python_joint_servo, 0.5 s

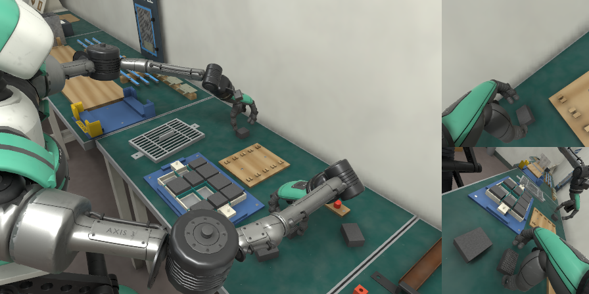R joints 84 33 -77 52 115 -84 -91, 586 -187 35, 0 1 -100, -26 97 1, 64, tips 15 7 124, 24 86 125, 6 86 125, -10 40 66, -21 39 59. L joints 87 42 -86 78 51 -60 58, 678 237 51, 2 0 -100, -98 -21 -2, 51, tips 15 -14 125, 24 -80 125, 6 -80 125, -10 -40 66, -22 -39 60. Torso joints 214. Base. Camera 215 -658 670, 32 75 -58, 92 -40 -2
right.servo_j([1.457, 0.580, -1.352, 0.901, 2.012, -1.471, -1.595])
right.gripper.move(0.064)
right.move_thumb(0.015, 0.007, 0.124)
right.move_index(0.024, 0.086, 0.125)
right.move_middle(0.006, 0.086, 0.125)
right.move_ring(-0.010, 0.040, 0.066)
right.move_little(-0.021, 0.039, 0.059)
left.servo_j([1.521, 0.741, -1.500, 1.360, 0.885, -1.049, 1.006])
left.gripper.move(0.051)
left.move_thumb(0.015, -0.014, 0.125)
left.move_index(0.024, -0.080, 0.125)
left.move_middle(0.006, -0.080, 0.125)
left.move_ring(-0.010, -0.040, 0.066)
left.move_little(-0.022, -0.039, 0.060)
torso.move(0.214)
base.move(0.000, 0.000, 0.000)

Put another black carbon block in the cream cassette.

right.servo_j([1.444, 0.577, -1.351, 0.896, 2.008, -1.462, -1.605])
right.gripper.move(0.058)
right.move_thumb(0.015, 0.012, 0.124)
right.move_index(0.024, 0.081, 0.125)
right.move_middle(0.006, 0.081, 0.125)
left.gripper.move(0.052)
left.move_index(0.024, -0.081, 0.125)
left.move_ring(-0.010, -0.041, 0.066)
